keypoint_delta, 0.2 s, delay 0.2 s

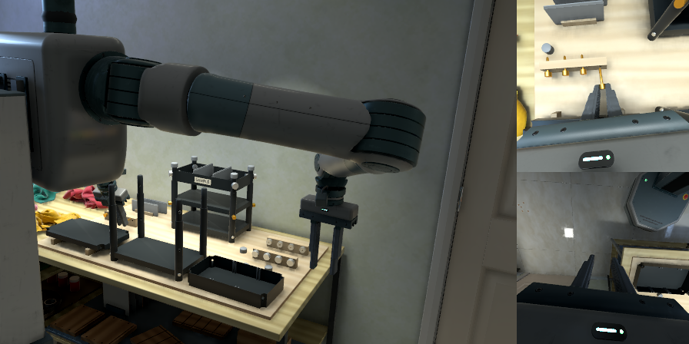R 183 494 994, 0 100 0, -86 0 51, 40. L -506 678 1665, 17 91 37, 93 -2 -37, 14. Base. Camera 1511, 1 26 97, 100 -5 0

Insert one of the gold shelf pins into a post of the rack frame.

R501500501499501499499501499 L569400487460511490483512461 B500500500
